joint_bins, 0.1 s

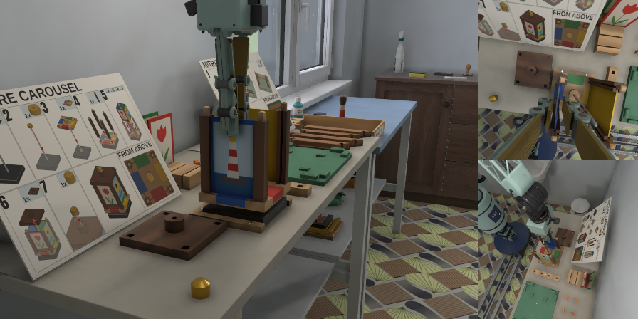R joints 13 35 110 0 35 -13, 726 -159 199, 0 0 -100, 0 -100 0, 20. Torso joints 144. Camera 329 661 384, 41 -87 -27, -91 -43 0

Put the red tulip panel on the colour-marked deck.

128 126 128 128 130 128 29 128
